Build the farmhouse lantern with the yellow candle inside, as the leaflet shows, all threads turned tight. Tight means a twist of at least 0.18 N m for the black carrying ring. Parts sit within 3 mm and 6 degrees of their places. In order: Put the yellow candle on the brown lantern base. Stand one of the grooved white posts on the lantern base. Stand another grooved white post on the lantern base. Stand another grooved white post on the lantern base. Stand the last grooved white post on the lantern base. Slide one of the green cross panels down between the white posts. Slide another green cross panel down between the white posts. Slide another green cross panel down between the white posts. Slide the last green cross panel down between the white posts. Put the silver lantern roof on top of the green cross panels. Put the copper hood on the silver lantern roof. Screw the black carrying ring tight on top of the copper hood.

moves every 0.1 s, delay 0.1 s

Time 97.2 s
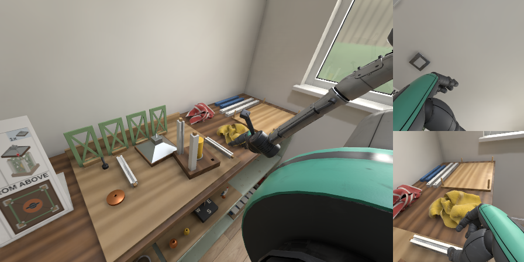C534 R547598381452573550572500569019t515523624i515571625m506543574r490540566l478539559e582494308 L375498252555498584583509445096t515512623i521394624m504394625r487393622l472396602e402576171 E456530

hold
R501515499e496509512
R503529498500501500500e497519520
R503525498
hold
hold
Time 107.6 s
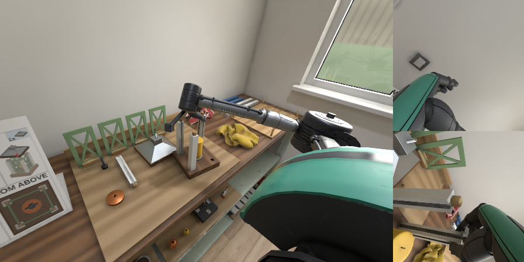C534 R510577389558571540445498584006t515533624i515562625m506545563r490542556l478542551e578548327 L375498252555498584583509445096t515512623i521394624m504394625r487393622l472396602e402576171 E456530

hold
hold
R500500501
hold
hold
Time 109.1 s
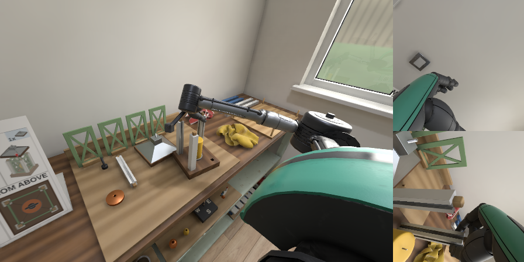C534 R510577389558571540445498583010t514530624i515565625m506545563r490541556l478542551e577549327 L375498252555498584583509445096t515512623i521394624m504394625r487393622l472396602e402576171 E456530

Ri500506500m500500504r500499503l500499503
Rt500495500i500504500m500497506r500499507l501498506
Rm500499507l500499504
R497495498m500500506
R490484493m500500503r500500502l500500502
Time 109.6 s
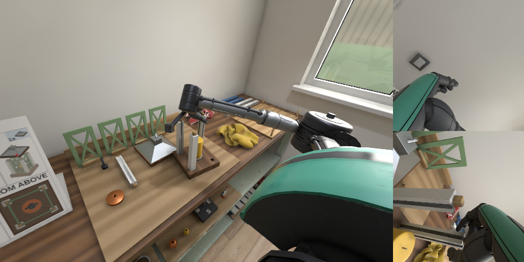C534 R510577389558571540445498584018t515523624i515571625m506542571r490540563l478540556e578548327 L375498252555498584583509445096t515512623i521394624m504394625r487393622l472396602e402576171 E456530

R485469489504501502500m500500502r500500502
R486455489513503506500m500500502r500500502
R488451490520505509500r500500502l500500501
R486461487524505512500m500501501
R481476484524505515500l501500501
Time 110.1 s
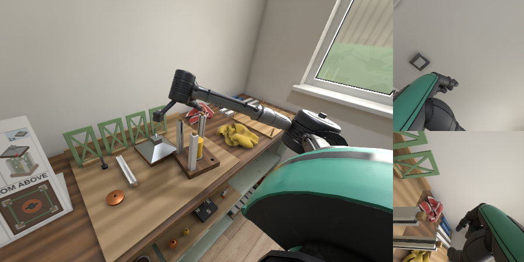C534 R504559385554567551450477583019t515523624i515571625m506543574r490540565l478540558e573549330 L375498252555498584583509445096t515512623i521394624m504394625r487393622l472396602e402576171 E456530

R477489481524504517500
R474499479523503518500
R472507477521502520500l500499501
R471513475518500523500e479522501
R470518473516499525500e478524499
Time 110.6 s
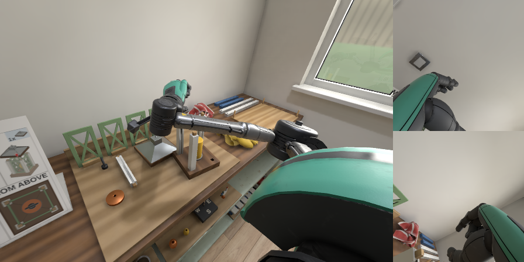C534 R490555375536557573470433568019t515523624i515571625m507543574r490540566l479539559e565557331 L375498252555498584583509445096t515512623i521394624m504394625r487393622l472396602e402576171 E456530

R470523472513499526500
R470526471508498527500e473539489
R471528471504498528500e474549480
R473529472501499529500e475555470
R476529474497500529500e476553463
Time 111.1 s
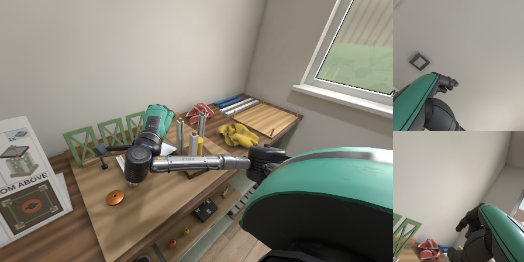C534 R474568361507555583506417555019t515523624i515571625m507543574r490540566l478539559e553574327 L375498252555498584583509445096t515512623i521394624m504394625r487393622l472396602e402576171 E456530

R478529475494500528500e477548460
R480528476492501528500e478542457
R482527478489503527500e478538453
R484526480487504526500e478533449
R486526481486505524500e479527449
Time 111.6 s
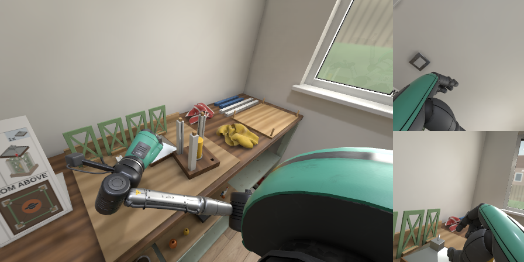C534 R462582348479563575545439565019t515523624i515571625m507543574r490540566l478539559e541598306 L375498252555498584583509445096t515512623i521394624m504394625r487393622l472396602e402576171 E456530

R487526483485507523500e480518457
R488525485483508523500
R490526487482509522500
R492528489482509521500
R493528492485508516500
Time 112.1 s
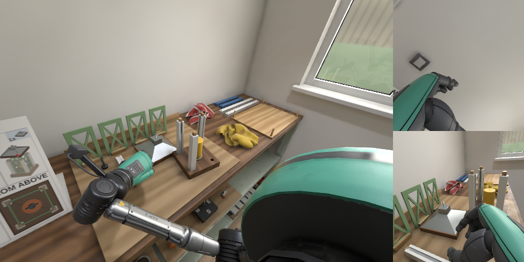C534 R456596340461570559571483568019t515523624i515571625m507543574r490540566l478539559e531607285 L375498252555498584583509445096t515512623i521394624m504394625r487393622l472396602e402576171 E456530

R494526495491505509500
R496520498
R498511500
R500503500
hold
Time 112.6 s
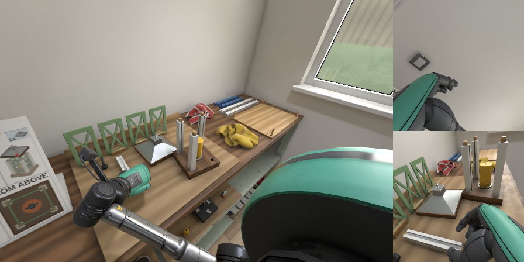C534 R453606338456572554576499565019t515523624i515571625m507543574r490540566l478539559e529609277 L375498252555498584583509445096t515512623i521394624m504394625r487393622l472396602e402576171 E456530

hold
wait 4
R498508501499500501500
R497516503e503501501
R497521504e505501501
R497521504e505501500
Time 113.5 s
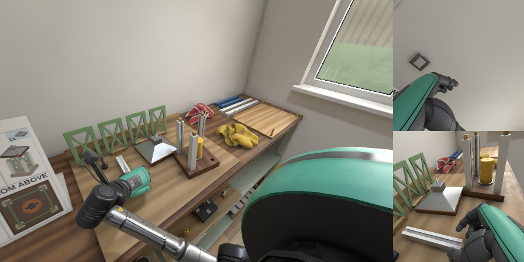C534 R452610339455572553576500565019t515523624i515571625m507543574r490540566l478539559e530609277 L375498252555498584583509445096t515512623i521394624m504394625r487393622l472396602e402576171 E456530

R498517502
R499511500499500500500
R500505500
hold
hold
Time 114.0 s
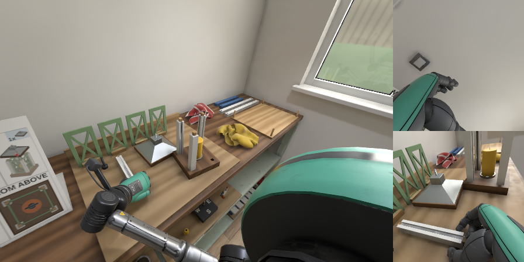C534 R451617340455572553576500565019t515523624i515571625m507543574r490540566l478539559e531609276 L375498252555498584583509445096t515512623i521394624m504394625r487393622l472396602e402576171 E456530

hold
Rt500504500i500496500
hold
Rt500504500i500496500
Rt500504500i500496500
Ri500496500
Rt500503500i500496500
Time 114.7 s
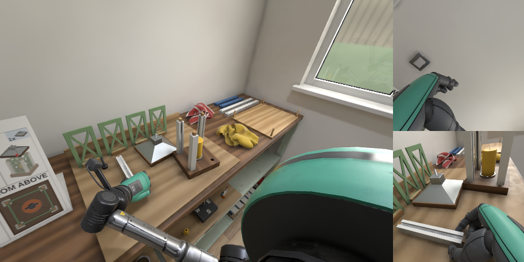C534 R452617340455572553576500565012t515527624i515566625m507543574r490540566l478539559e531609276 L375498252555498584583509445096t515512623i521394624m504394625r487393622l472396602e402576171 E456530

Rt500504500i500495500
Ri500495500
Rt501505498i501494498
Rt502517494i503483493m500500497r500500497l501501498
Rt503527489i505474488
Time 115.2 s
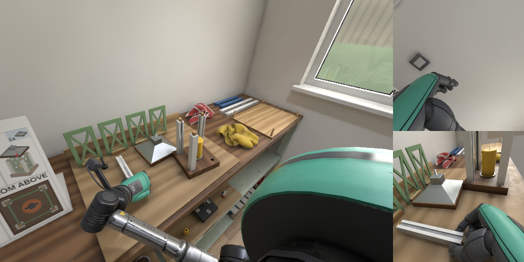C534 R452617340455572553576500565008t515530624i515562625m507543574r490540566l478539559e531609276 L375498252555498584583509445096t515512623i521394624m504394625r487393622l472396602e402576171 E456530

Rt503529488i505473487m500500497r500500497l501500497
R500492500t503529488m500500497r500500497l500500498
R501478500501500499500m500500497r500500497l500500498
R503461501503498496500m500500497r500500497l500500498
R507446503505497489500m500500497r500500497l501501498e489493521
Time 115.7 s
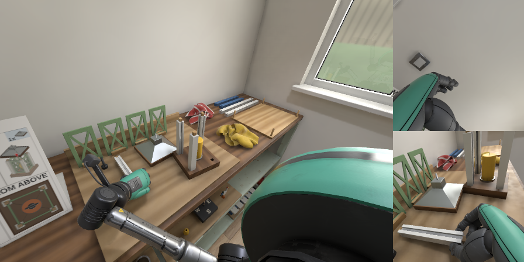C534 R452611340456572553576499565005t514532623i516561625m507544569r490540561l479540556e530609277 L375498252555498584583509445096t515512623i521394624m504394625r487393622l472396602e402576171 E456530

R512439505507496484500e488490529
R516437508508495481500m500500497r500501497l500501498e489488533
R520439509507495479500e489488531
R523440510506495478500t506528488m500500497l500500498e486488522
R525441511504496478500e483490513
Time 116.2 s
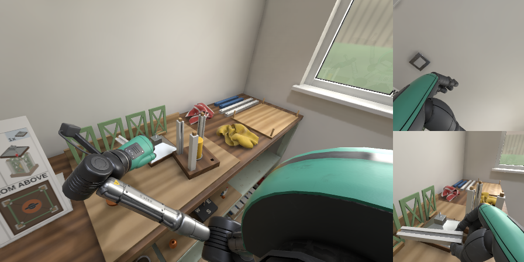C534 R460581343474576559566469569005t514532623i517561625m507544565r490541558l478541553e524604290 L375498252555498584583509445096t515512623i521394624m504394625r487393622l472396602e402576171 E456530

R526443511503496477500m500501498r500501499l500501498e481489511
R528444512501495476500e481486515
R530446513500494475500e482483519
R533447515498494475500i504474488r499501499e483480522
R535449515496494474500e483477523
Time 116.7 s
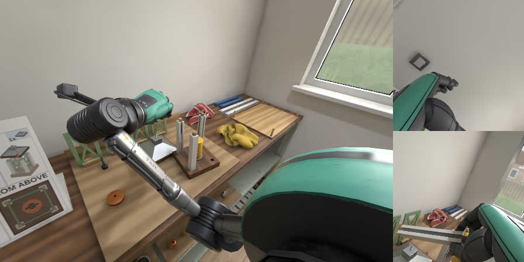C534 R475552349501580560541445573006t515532623i517561625m507545563r490542557l478542551e515597298 L375498252555498584583509445096t515512623i521394624m504394625r487393622l472396602e402576171 E456530

R536451515494493473500e484474524
R537455515492492473500e486473523
R537461516490491474500e488473521
R537468516489491475500e490475518
R536477515488489475500e493479515
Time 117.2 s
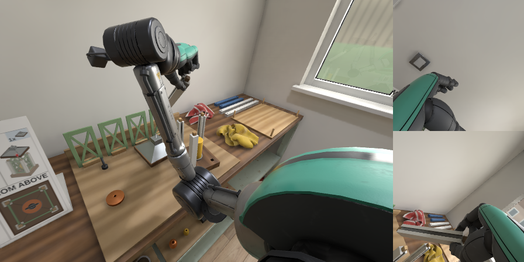C534 R495529357531580551504446584006t515532623i516561625m507545563r490542556l478542551e507584310 L375498252555498584583509445096t515512623i521394624m504394625r487393622l472396602e402576171 E456530

R535485515487488476500e495484511
R534496514486487477500e498490507
R533508513486487479500e502499502
R531524512486486480500e508512497
R528540511486486481500e517525490
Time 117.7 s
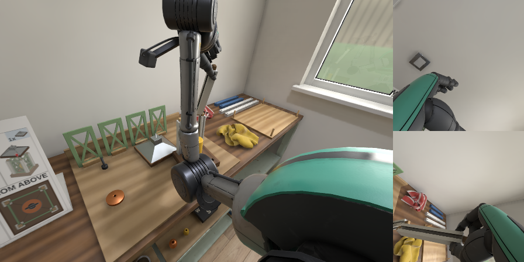C534 R514527364552575541468472591006t515532623i516561625m507545563r490542556l478542551e505577315 L375498252555498584583509445096t515512623i521394624m504394625r487393622l472396602e402576171 E456530

R523553508487487484500
R517559505489489488500t506528488r500501500
R511563503492492492500
R506564502495495495500
R503556501
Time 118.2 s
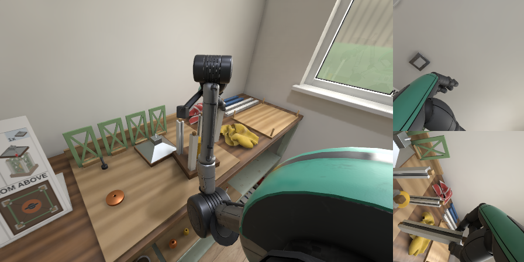C534 R523555368561569538448499585006t517532624i516560624m507545563r490543556l478542551e515594303 L375498252555498584583509445096t515512623i521394624m504394625r487393622l472396602e402576171 E456530

R502541500e520522467
R501524500e517512482
R500510500
hold
hold
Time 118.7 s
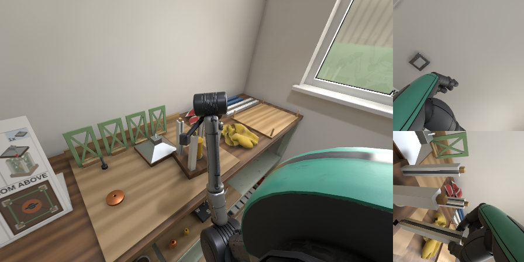C534 R524570368562569538447501585006t518532624i516560624m507545563r490543556l478542551e524604289 L375498252555498584583509445096t515512623i521394624m504394625r487393622l472396602e402576171 E456530

hold
R500503501497497499500
R500506501495495499500t502528488
R500504501496496499500
hold
R500500500
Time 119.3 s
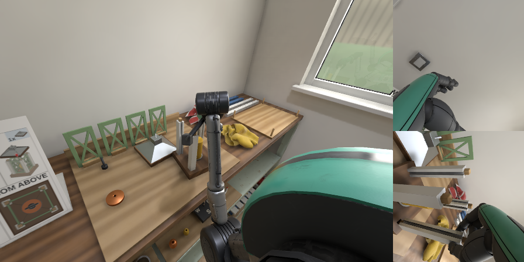C534 R524572368561570538443505582006t517532624i516561624m507545563r490543556l478542551e524604290 L375498252555498584583509445096t515512623i521394624m504394625r487393622l472396602e402576171 E456530

hold
hold
R501500500500501501500e504501501
R501502501501502501500e508501502
R501504501e511502501
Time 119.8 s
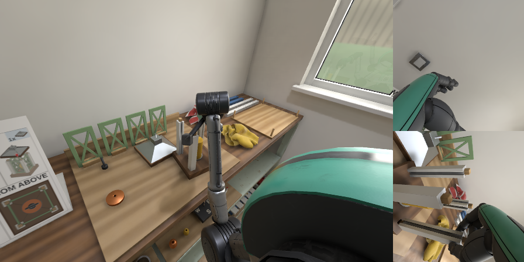C534 R524572368560570537443505582006t517532624i516561624m507545563r490543556l478542551e525604290 L375498252555498584583509445096t515512623i521394624m504394625r487393622l472396602e402576171 E456530

R501505500e512503500
R501505500e512502500
R500505500e513502500
R500505500e513501500
R500505500e512501500
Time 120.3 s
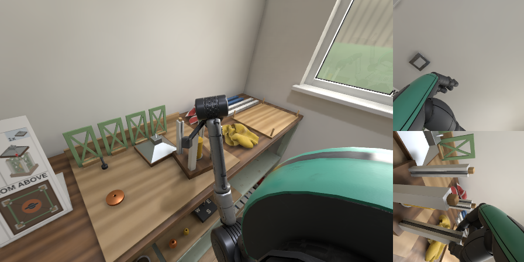C534 R524575369561570537444504583006t517532624i516561624m507545563r490543556l478542551e531605290 L375498252555498584583509445096t515512623i521394624m504394625r487393622l472396602e402576171 E456530

R500505500e512501500
R500505500e511501500
Re507501500
hold
R500500500
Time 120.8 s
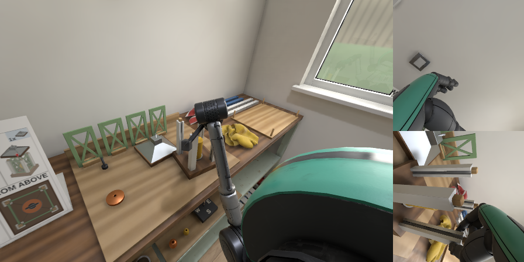C534 R524576369561570538444504583006t516532623i516561624m507545563r490543556l478542551e536606290 L375498252555498584583509445096t515512623i521394624m504394625r487393622l472396602e402576171 E456530

hold
Rt502528488
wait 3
Rt501518494i503484494
Rt500503499i500497499
Rt500499500i500501500
Rt500498500i500501500
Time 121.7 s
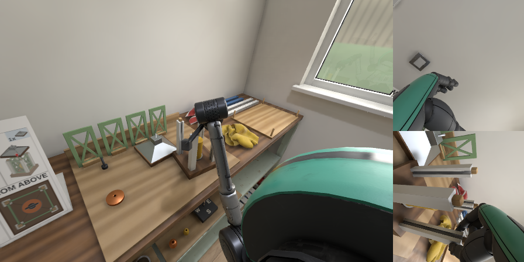C534 R524576369561570537444504583007t516531624i516562625m507545563r490543556l478542551e536606291 L375498252555498584583509445096t515512623i521394624m504394625r487393622l472396602e402576171 E456530

Rt500498500i500501500
Rt500498500i500502500
Rt500494500i500506500m500499503r500499502l500499502
Ri500508500m500499507r500497504l500499503
Rt499496500i499505500m500498507r500498506l501498506
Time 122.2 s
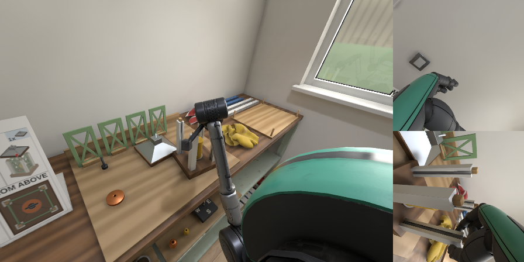C534 R524576368561570537444504583014t516526624i516567625m507544564r490542557l478541552e536606290 L375498252555498584583509445096t515512623i521394624m504394625r487393622l472396602e402576171 E456530

Rm500500506r500499504l501499503
R498495498m499500505r500500502
R491485494t500500501m500500502r500500502l500500502e498494514
R483477492500500501500m500500502e492490521
R477476494501499502500m500500502r500500502
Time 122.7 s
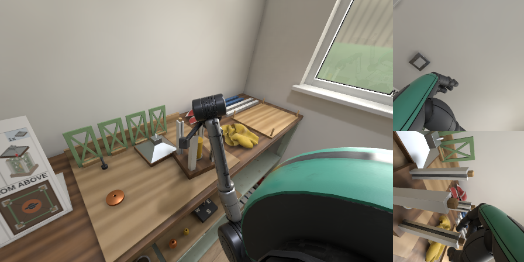C534 R521573367561570538444504583018t515523624i515571625m506543573r490540563l478540556e536605292 L375498252555498584583509445096t515512623i521394624m504394625r487393622l472396602e402576171 E456530

R479481496r500500502l500500502
R488489498500499501500r500500502
Rr500500502
hold
hold
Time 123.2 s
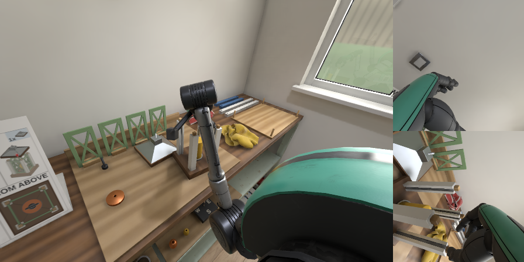C534 R515566366559571539443502582018t515523625i515571625m506543574r490540565l478540559e530601299 L375498252555498584583509445096t515512623i521394624m504394625r487393622l472396602e402576171 E456530

R500500500l501499501
hold
Rt500497500i500504501m500501502
Rt500488502i502514503m499501516
Rt500475501i504524502m498518538
Rt500470498i504527498m498547547
R500500500t500476497i506521497m500560534
